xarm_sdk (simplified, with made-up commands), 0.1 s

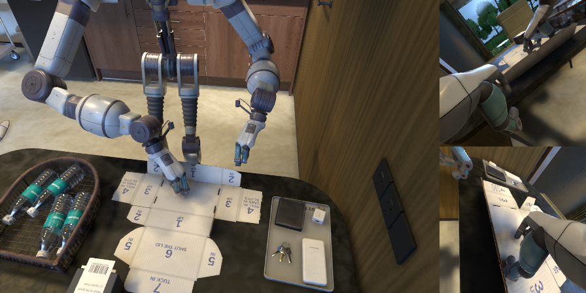R 561 125 7, 0 0 -100, 73 69 0, 32, tips 23 22 136, 24 94 138, 8 55 93. L 429 368 25, 20 -8 -98, -94 28 -21, 27, tips 24 -26 133, 25 -91 135, 9 -54 93. Base. Camera 1261 336 910, -72 -5 -70, -7 100 0
right.set_servo_cartesian([560.8, 124.9, 6.8, 180.0, 0.3, 133.4])
right.set_gripper_position(229)
right.move_thumb(23.5, 22.0, 135.6)
right.move_index(23.8, 94.2, 137.7)
right.move_middle(8.5, 54.7, 93.1)
left.set_servo_cartesian([428.9, 368.2, 25.4, -167.8, -1.1, -106.8])
left.set_gripper_position(190)
left.move_thumb(23.9, -25.5, 133.2)
left.move_index(24.7, -90.6, 135.3)
left.move_middle(8.6, -54.4, 92.9)
base.move(0.0, 0.0, 0.0)

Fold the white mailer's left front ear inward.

right.set_servo_cartesian([561.7, 124.8, -7.2, 179.9, 0.1, 133.3])
right.set_gripper_position(233)
right.move_thumb(24.3, 22.1, 136.4)
right.move_index(23.4, 94.2, 137.6)
right.move_middle(8.5, 54.9, 92.7)
left.set_servo_cartesian([428.9, 368.3, 20.4, -167.9, -0.6, -106.8])
left.set_gripper_position(191)
left.move_thumb(24.0, -25.3, 133.2)
left.move_index(24.4, -90.8, 134.6)
left.move_middle(8.1, -54.4, 92.7)
base.move(0.1, 0.0, 0.0)
